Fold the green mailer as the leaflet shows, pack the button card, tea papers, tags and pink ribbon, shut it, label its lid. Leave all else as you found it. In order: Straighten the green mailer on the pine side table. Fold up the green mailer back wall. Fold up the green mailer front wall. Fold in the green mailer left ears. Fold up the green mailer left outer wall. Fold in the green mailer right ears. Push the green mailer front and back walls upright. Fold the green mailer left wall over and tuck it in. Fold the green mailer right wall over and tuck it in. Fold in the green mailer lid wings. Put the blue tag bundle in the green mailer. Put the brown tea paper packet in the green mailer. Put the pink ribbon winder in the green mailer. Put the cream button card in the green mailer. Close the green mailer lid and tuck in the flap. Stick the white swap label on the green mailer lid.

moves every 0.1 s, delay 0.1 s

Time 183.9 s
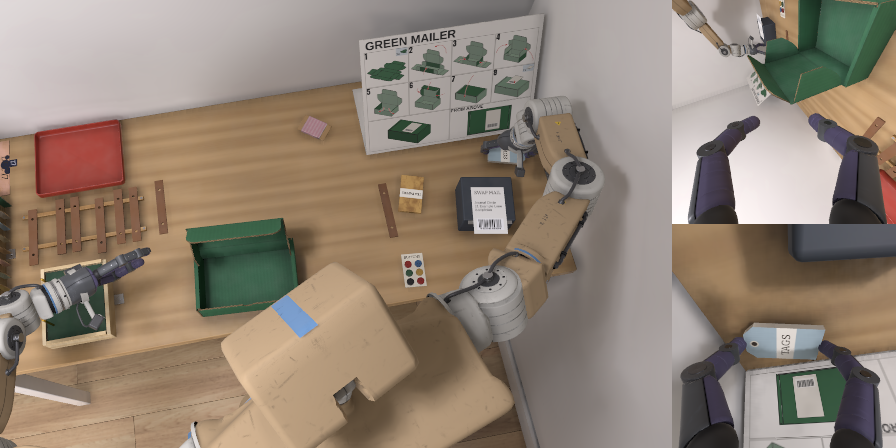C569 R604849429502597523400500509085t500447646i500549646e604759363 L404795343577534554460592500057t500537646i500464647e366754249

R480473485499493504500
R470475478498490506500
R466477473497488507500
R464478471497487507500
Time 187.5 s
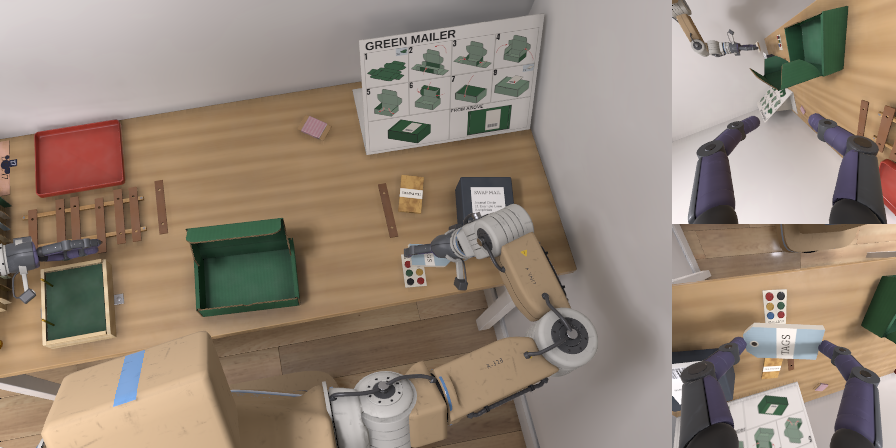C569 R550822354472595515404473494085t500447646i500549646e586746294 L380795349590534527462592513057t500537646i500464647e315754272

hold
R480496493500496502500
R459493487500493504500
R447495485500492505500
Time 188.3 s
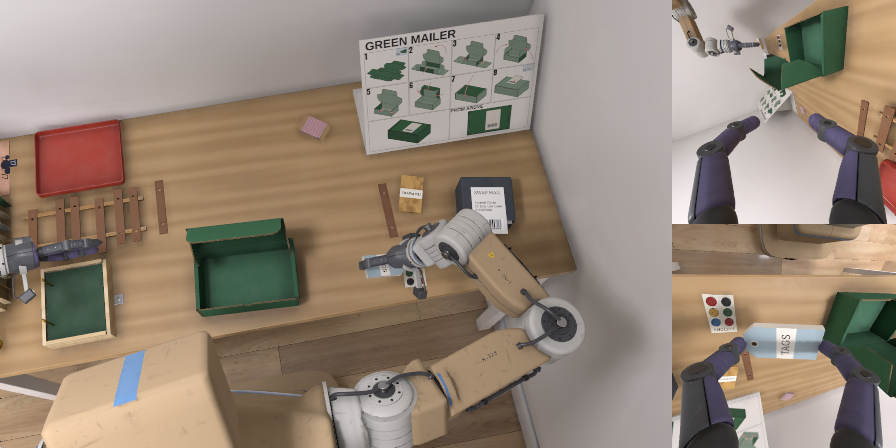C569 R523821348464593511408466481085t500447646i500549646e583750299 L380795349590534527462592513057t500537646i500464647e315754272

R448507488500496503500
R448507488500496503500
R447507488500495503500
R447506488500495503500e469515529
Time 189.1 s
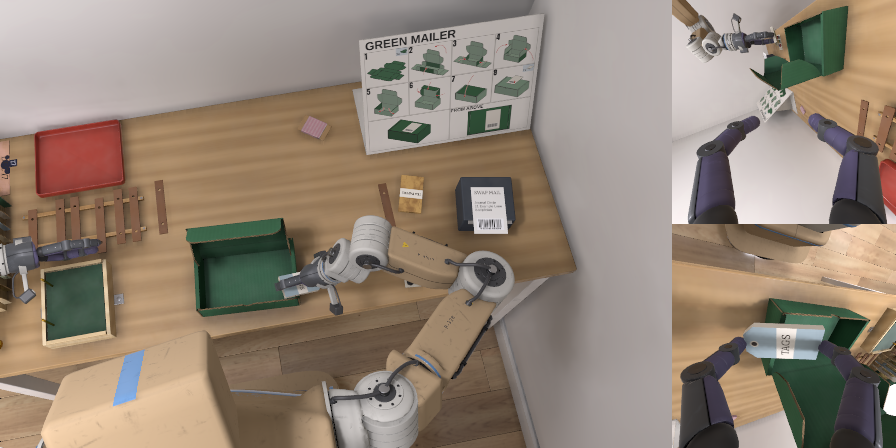C569 R479828340459591508413463468085t500447646i500549646e561763321 L380796349590534527462592512057t500537646i500464647e315754272

R447502497509494492500e429482537
R451504502511493490500e424476530
R457508507512492488500e424475521
R468515514513493488500e434484510
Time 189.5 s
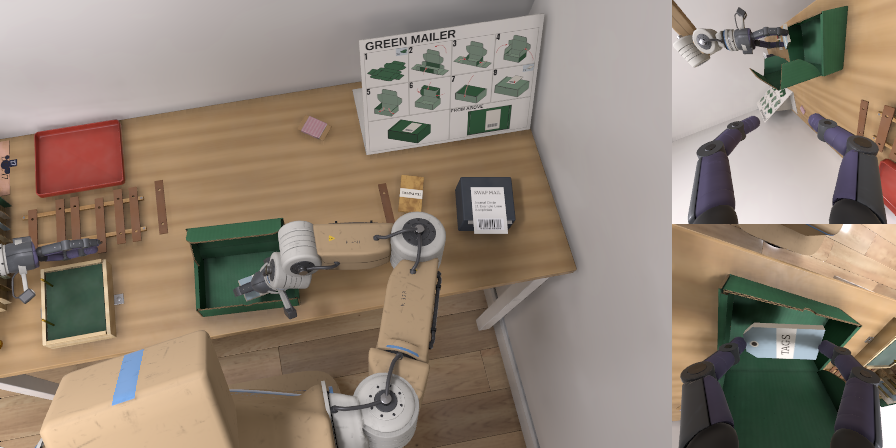C569 R458830341470594517412480457085t500447646i500549646e534757336 L380796349590534527462592513057t500537646i500464647e315754271

R479523518512493489500e450499501
R489535515509495492500e469515496
R495544510505497496500
R500542504
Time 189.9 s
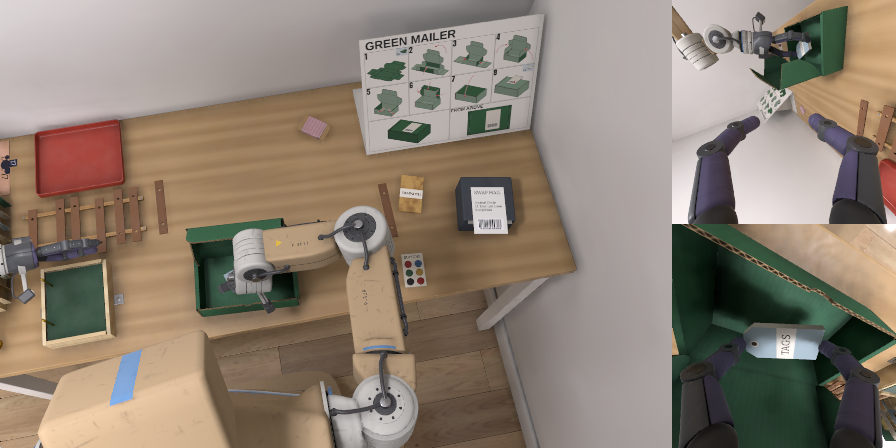C569 R449842348482594528415499448085t500447646i500549646e512755339 L380795349590534527462592513057t500537646i500464647e315754271

R502531500
R502516498
hold
R501500499500500500500
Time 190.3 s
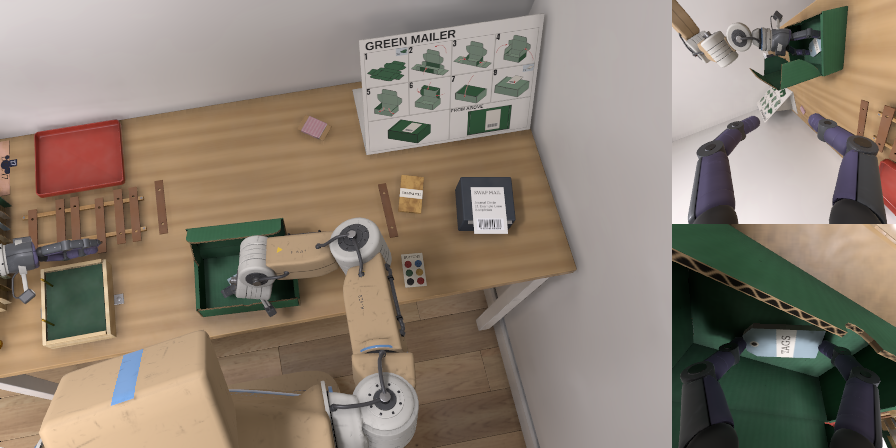C569 R449853349482594529415500447085t500447646i500549646e511764336 L380795349590534527462592513057t500537646i500464647e315754271

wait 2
Rt500507500i500489500
Rt500502500i500496500
Rt500499500i500501500
Rt500497500i500503500
Rt500496500i500505500
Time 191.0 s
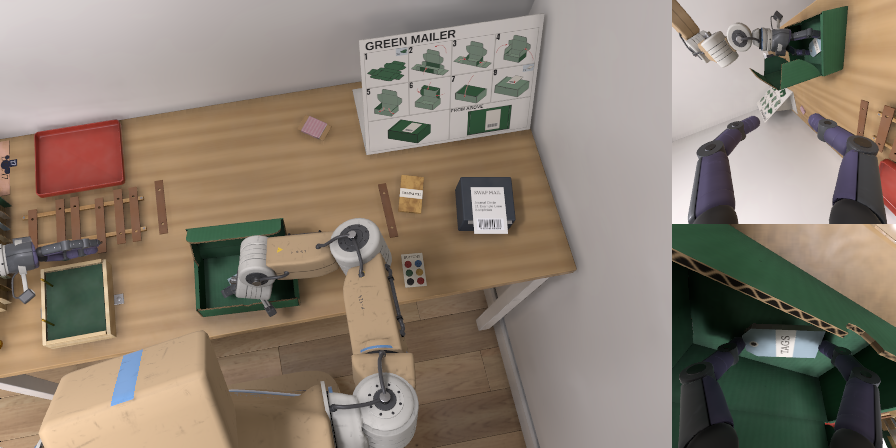C569 R449853349482594529415500447086t500446646i500549646e511764336 L380796349590533527462592513057t500537646i500464647e315754272

Rt500490500i500513500
Rt500494500i500515500
Rt500498500i500513500
R501499499t500502500i500508500
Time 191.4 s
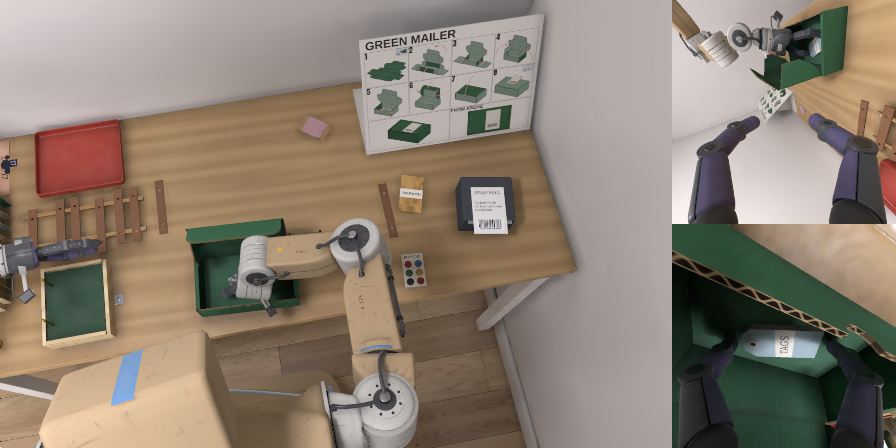C569 R449853349482594529415500447105t500437646i500559646e511764336 L380796349590533527462592513057t500537646i500464647e315754272

hold
Ri500498500
Ri500494500
Ri500494500
Rt500503500i500496501
R501495499t500507501i500491502
R501477498t500510501i500486502
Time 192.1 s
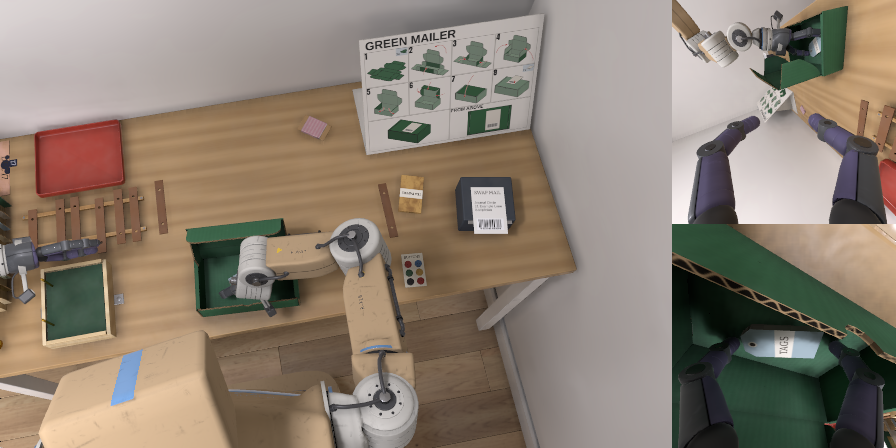C569 R449853349482594529415500447105t500440646i500562646e511764336 L380796349590533527462592513057t500537646i500464647e315754271

R502457495500500501500t500507501i500489502
R506450490497502504500t500494499i500505499
R512454484493505507500e524475507
R520465481489507509500
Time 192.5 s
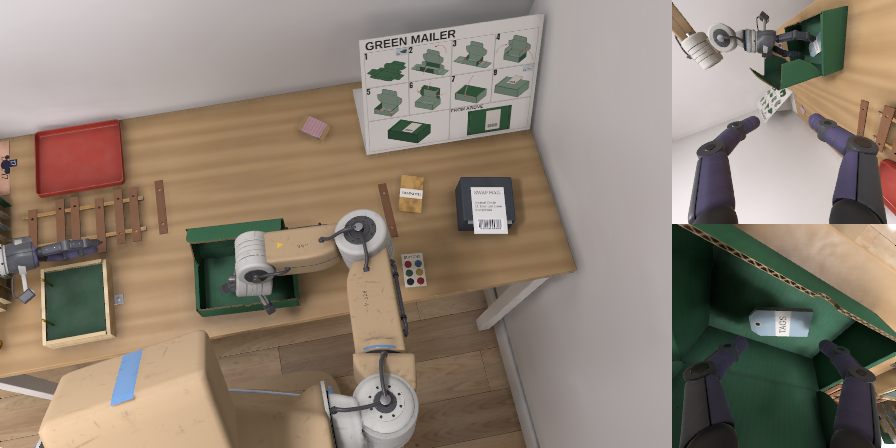C569 R450840347480594528415497448088t500447647i500551648e514757338 L380796349590533527462592513057t500537646i500464647e315754271

R528477482488507511500i500504499
R541486488487507512500t500499500
R550492494488507512500
R555494498488507511500
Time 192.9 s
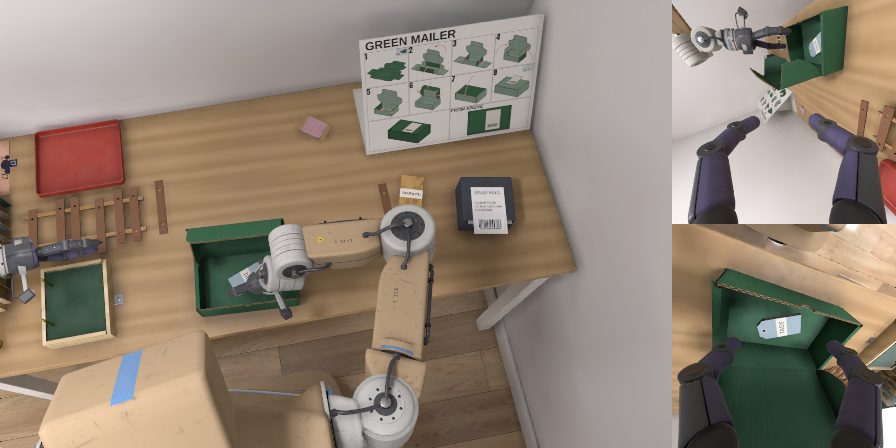C569 R461830341468593516412477459103t500440646i500560647e535753337 L380796349590533527462592513057t500537646i500464647e315754272

R553495499489506510500
R534497499493503507500
R513498499
hold
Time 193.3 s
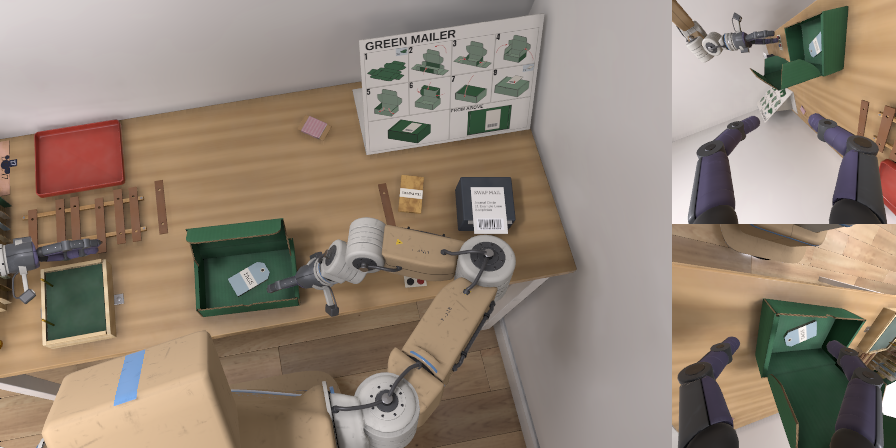C569 R479828340457590507413461470104t500439646i500560647e562754324 L380795349590534527462592513057t500537646i500464647e315754271

hold
hold
hold
R502500498
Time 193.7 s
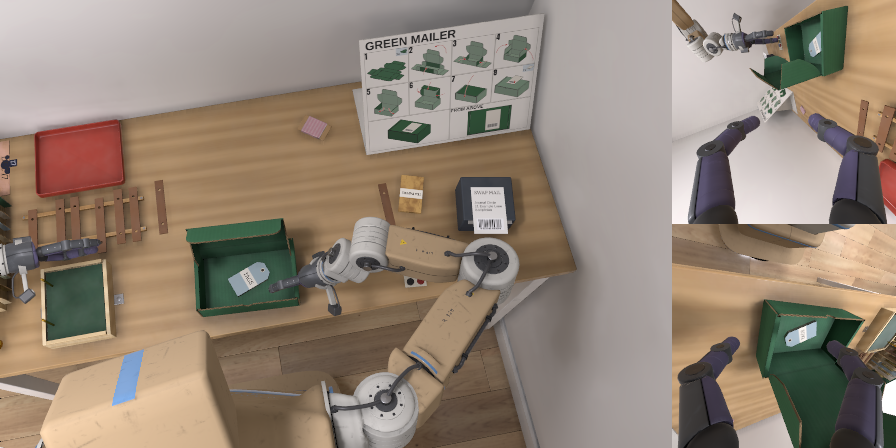C569 R480828340456590506414460470104t500439646i500560647e562753324 L380796349590534527462592513057t500537646i500464647e315754272

hold
R502500499
hold
hold
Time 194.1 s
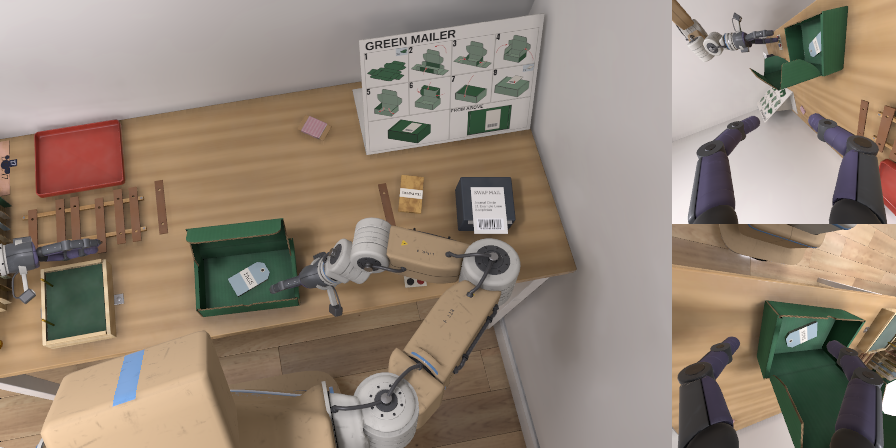C569 R480828340456590506414460470104t500439646i500560647e563754323 L380795349590534527462592513057t500537646i500464647e315754272

hold
R515500514501505497500t500512500i500490500
R530502528503510494500t500513500i500489500
R538504536503512493500i500489500e509490495
R538504536504511493500t500505500i500496500e507491496
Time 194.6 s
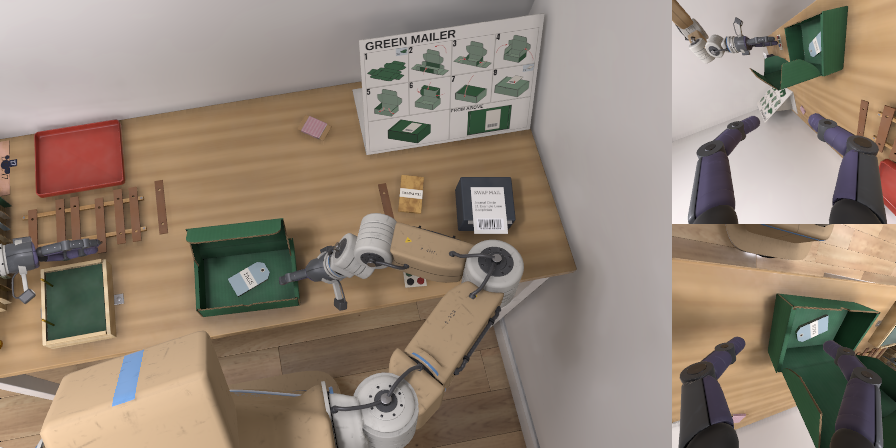C569 R484829344459591509411462474093t500446646i500555647e564753322 L380795349590534527462592513057t500537646i500464647e315754272

R538503537504511493500t500503500i500496500
R538503536504512492500t500495500i500494500
R537503536504512492500t500498500i500497500
R537504536504512492500i500498500
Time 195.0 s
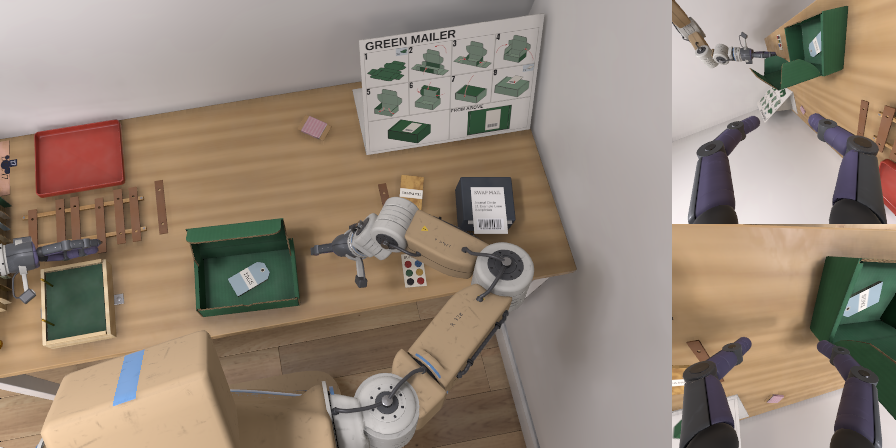C569 R500831359470594518405472487078t500453646i500547647e567750320 L380795349590534527462592513057t500537646i500464647e315754272

R536504535503512493500t500506500i500493500
R537504536504512493500t500502500i500498500
R536504535504511493500t500502500i500502500
R536504535504511492500
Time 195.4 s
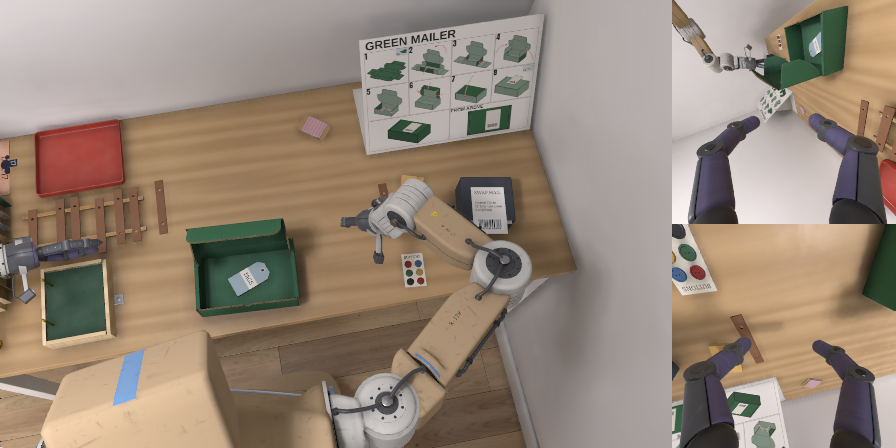C569 R518833376485595527402483505071t500454646i500541647e566750321 L380795349590534527462592513057t500537646i500464647e315754271

R536503536504512492500
R537504537504512492500
R536508536504511493500
R533513533504510493500
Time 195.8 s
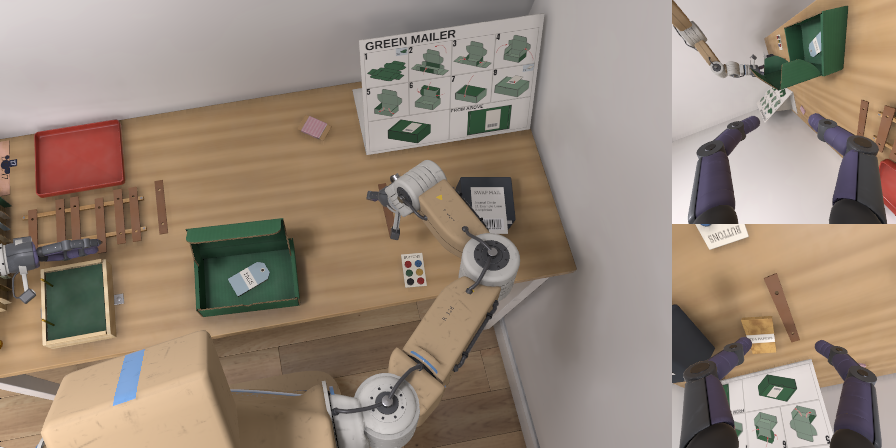C569 R532835390498595532402492518075t500454646i500545647e561751325 L380795349590534527462592513057t500537646i500464647e315754271

R524526524503508494500
R515536515502505496500
R507527506502503498500
hold
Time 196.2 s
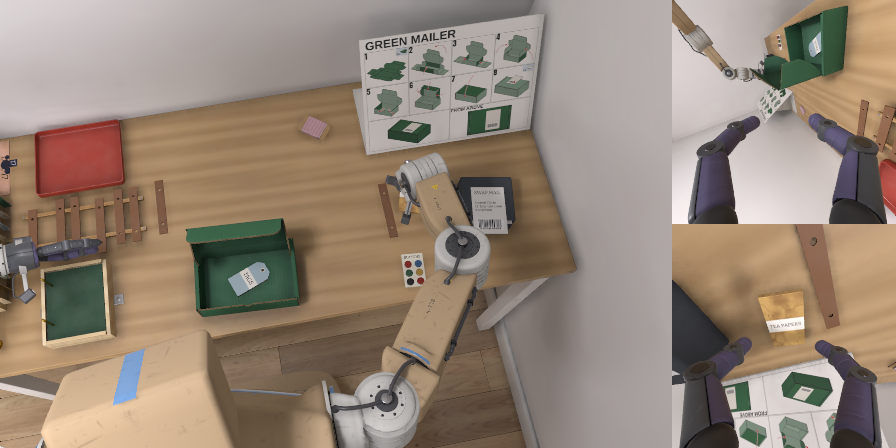C569 R545846402511593534405500531075t500454646i500545647e551757330 L380796349590534527462592512057t500537646i500464647e315754271

R499500498
hold
hold
hold
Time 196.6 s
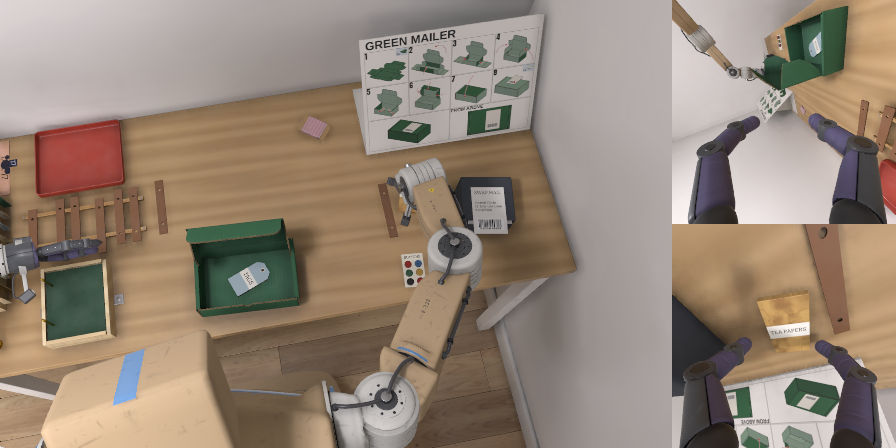C569 R546849403512593536405500532075t500454646i500545647e550759330 L380795349590534527462592513057t500537646i500464647e315754271

R499499499
hold
R499498498
R499498498
hold
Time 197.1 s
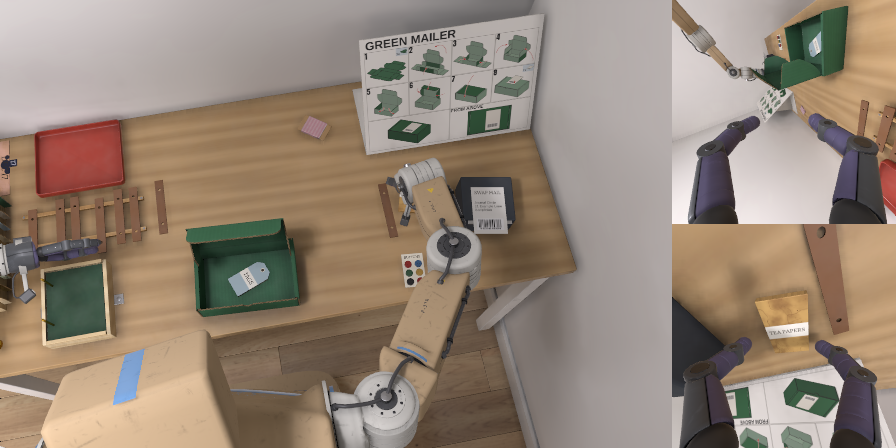C569 R546849403512593536405500532075t500454646i500545647e550759330 L380795349590534527462592513057t500537646i500464647e315754271

hold
R498506501t500504500i500495500
R496512503500501500500
R496513503t500505500i500495500
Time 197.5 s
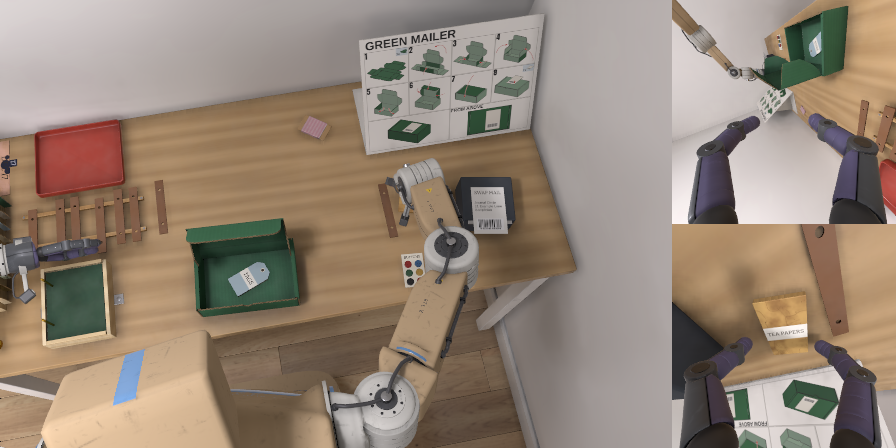C569 R545851404512593535405500532071t500456646i500543647e549759331 L380795349590534527462592513057t500537646i500464647e315754271

R499510500t500505500i500495500
R500505498t500505500i500495500
Rt500505500i500495500
Rt500505500i500495500
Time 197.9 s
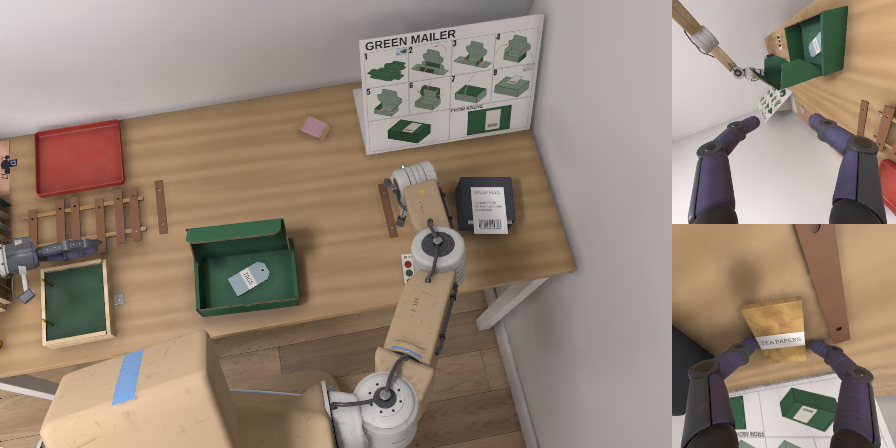C569 R544854405512593536406499533062t500461646i500539647e544763332 L380795349590534527462592513057t500537646i500464647e315754271

Rt500505500
Rt500505500i500495500
Rt500505500i500495500
Rt500505500
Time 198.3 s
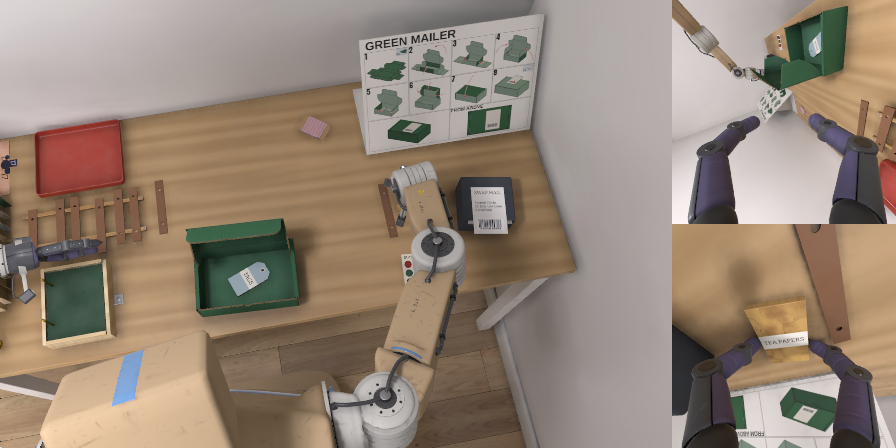C569 R544854405512593536406500533057t500465646i500538647e544763332 L380796349590534527462592513057t500537646i500464647e315754271

Rt500506500i500499500
Rt500502500i500498500
Rt500505499i500492499
Rt500508498i500486498
Rt500509498i500485498
R501499498t500510498i500485498
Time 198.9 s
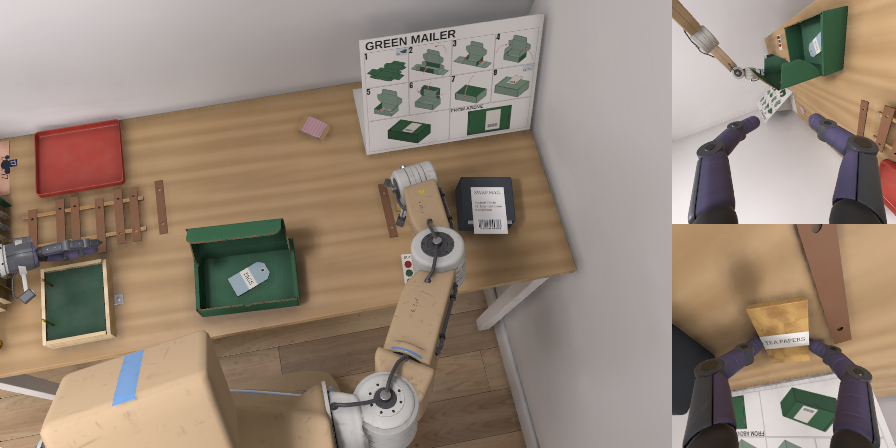C569 R544854405512593536406500533054t500467646i500537646e544763332 L380795349590534527462592513057t500537646i500464647e315754272

R501489497
R501477496e510484501
R501470490500498501500
R502470479498496503500
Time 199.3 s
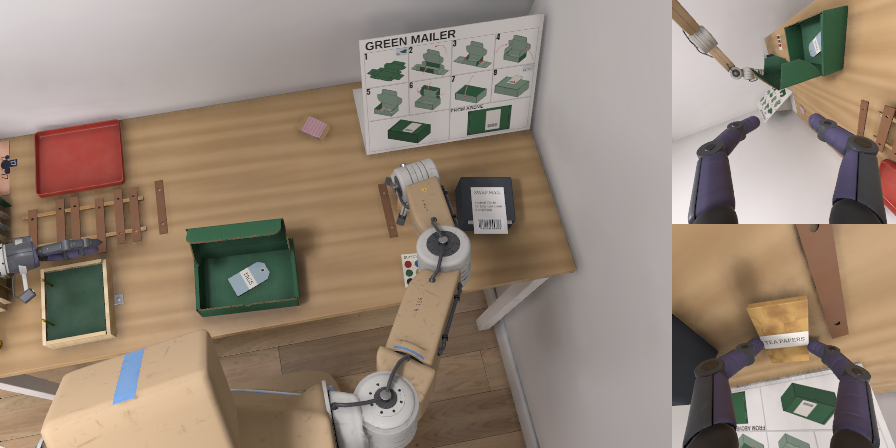C569 R544850404512593536406500533051t500468646i500535646e547760331 L380796349590534527462592512057t500537646i500464647e315754271

R503475466497493505500
R503478454497490507500
R499481448497488508500
R493482448496487508500
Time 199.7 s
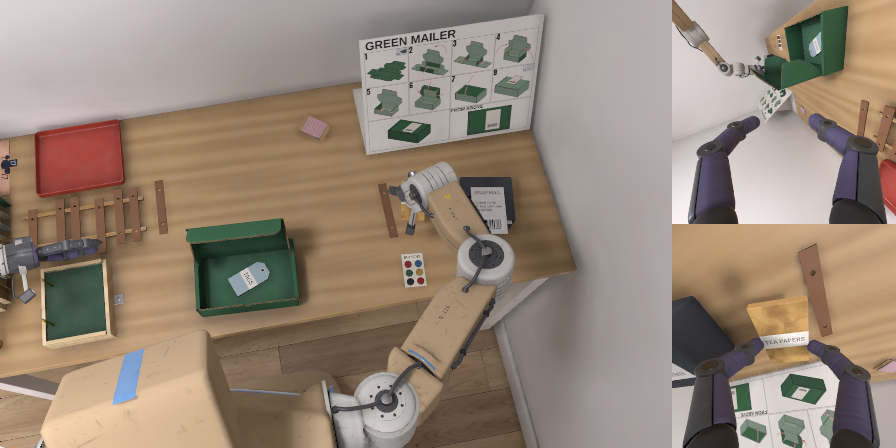C569 R545841395506594534404496526051t500468646i500535646e564752323 L380795349590533527462592513057t500537646i500464647e315754271

R482484452496487508500
R472487456496487508500
R464490462496488508500
R458492465496488507500e501497499
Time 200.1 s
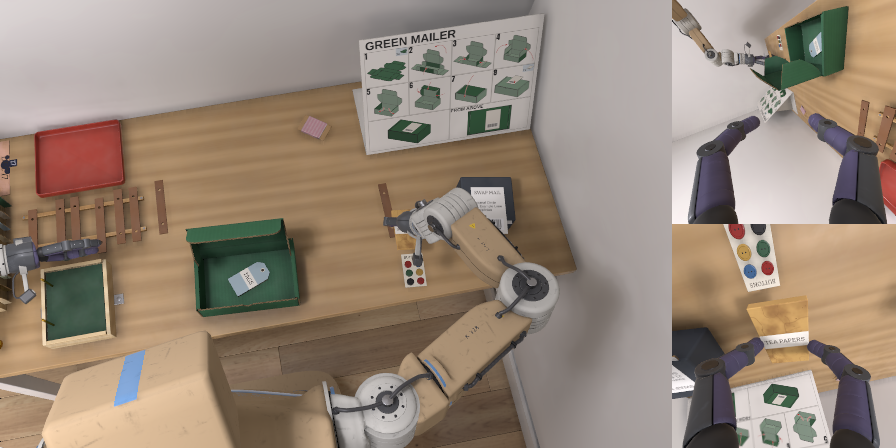C569 R538834373488595530401485507051t500468646i500535646e576748311 L380795349590534527462592513057t500537646i500464647e315754272

R455494469496489506500e496498506
R453494471496490506500
R453495473496490507500
R454495474497490507500
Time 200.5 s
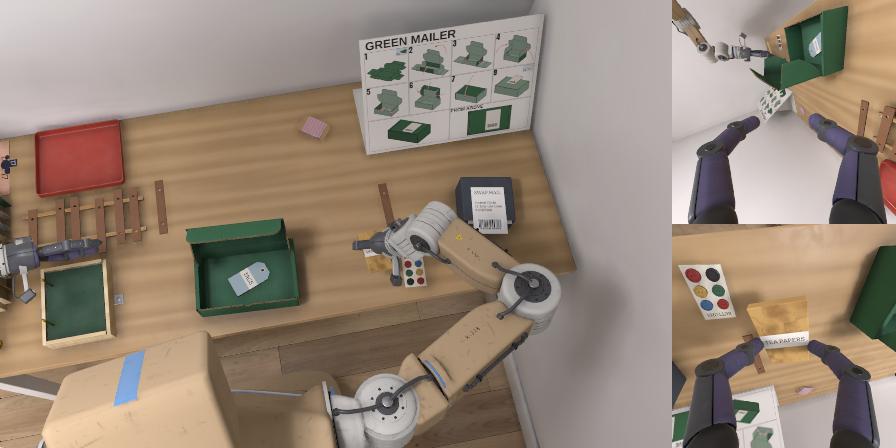C569 R519831360476594522403477493051t500468646i500535646e575748311 L380796349590534527462592512057t500537646i500464647e315754272

R453495473497490507500
R453495473497491506500
R453495473497491506500
R452495474498490506500e479504519
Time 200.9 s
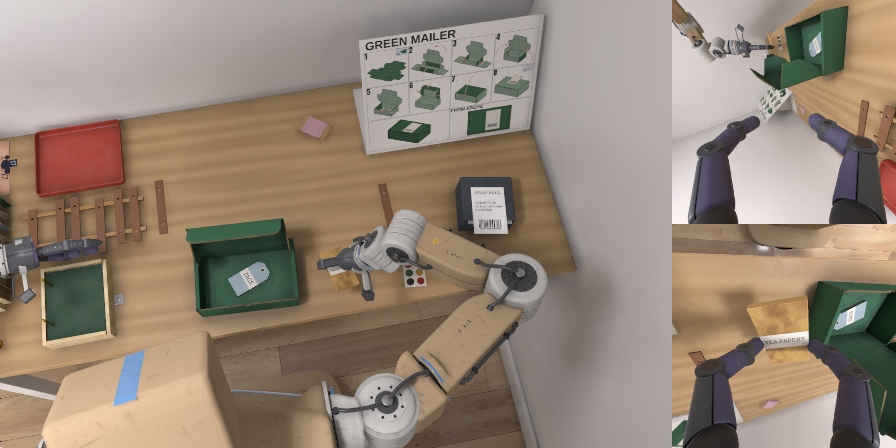C569 R499830350465593515407468481051t500468646i500535646e571750317 L380795349590534527462592513057t500537646i500464647e315754272

R452496478500490503500
R450497482502491500500
R447499488506492497500
R446501494509493494500
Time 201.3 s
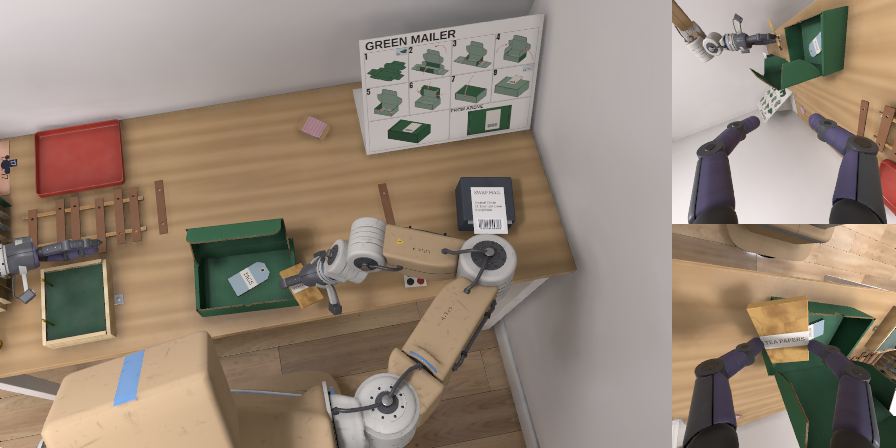C569 R481829341460591509412464471051t500468646i500535646e559752327 L380795349590534527462592513057t500537646i500464647e315754272

R447503499512493491500
R453506503513493489500
R463511510514493489500e430498510
R475518517514493489500e445500503
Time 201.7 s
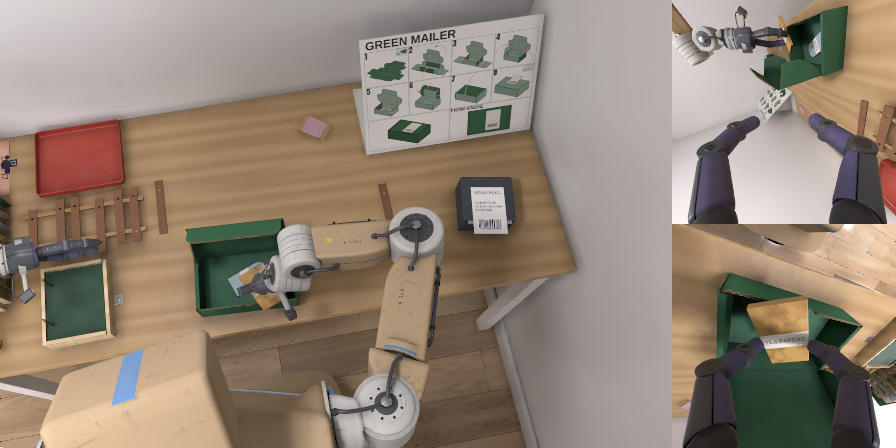C569 R457831341469593519412480456051t500468646i500535646e530753338 L380796349590534527462592512057t500537646i500464647e315754271

R486531517511495491500e465513498
R493541513507497494500
R499541508504498497500
R502531503
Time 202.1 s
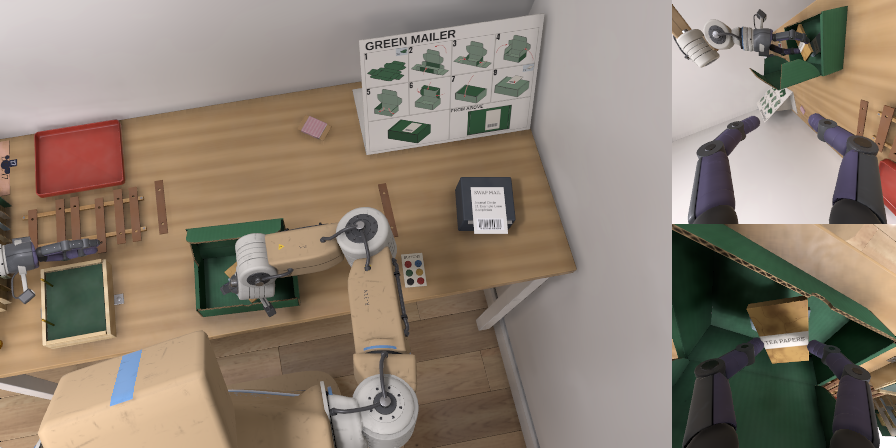C569 R449843348480593530415499448051t500468646i500535646e512758338 L380796349590534527462592513057t500537646i500464647e315754271

R502516500
R502505499
hold
R502500499
